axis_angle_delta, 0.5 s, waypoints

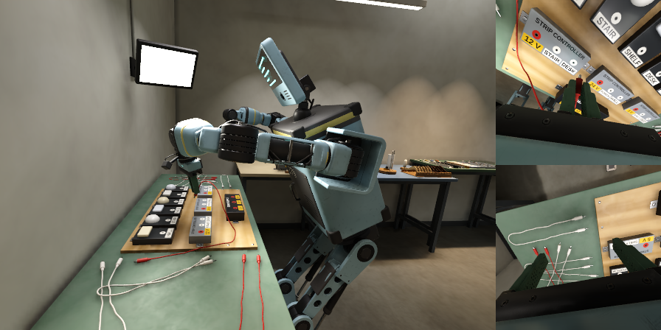R 354 -507 219, 0 0 -100, 0 100 0, 110. L 512 27 149, -22 -11 -97, 45 -90 0, 11. Base. Camera 454 924 443, -15 -97 -21, -99 14 5

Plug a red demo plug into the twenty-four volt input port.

right position: 0.0 0.0 0.0
left position: -2.4 -7.4 -1.8; rotation: -0.41 0.49 0.77 31.6; gripper: 0.0
base: 0.0 0.0 0.0
